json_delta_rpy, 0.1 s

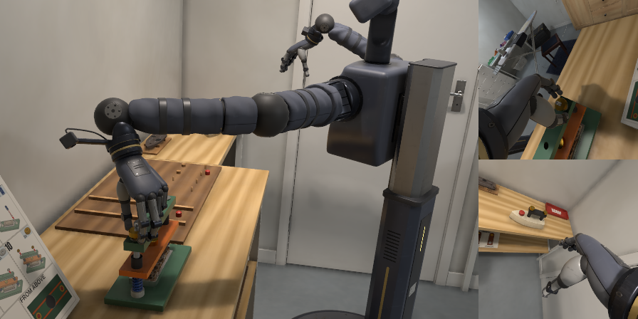R 538 -325 279, 0 0 -100, 100 1 0, 96, tips 15 -12 123, 21 106 124, 4 106 125, -13 107 122, -28 104 102. L 97 838 161, -1 1 -100, 99 -13 -1, 42, tips 15 -18 124, 24 -75 126, 7 -75 125, -10 -40 66, -21 -40 60. Base. Camera -587 1397 621, 59 -74 -33, -77 -64 6

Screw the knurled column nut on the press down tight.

{"left": {"rotation": {"roll": 0.1, "pitch": 0.0, "yaw": 0.2}, "grip": 0.41, "thumb": {"thumb_x": -0.7, "thumb_y": -3.1, "thumb_z": 0.0}, "index": {"index_x": 0.0, "index_y": 3.4, "index_z": 0.3}, "middle": {"middle_x": 0.0, "middle_y": 3.2, "middle_z": -0.4}}}
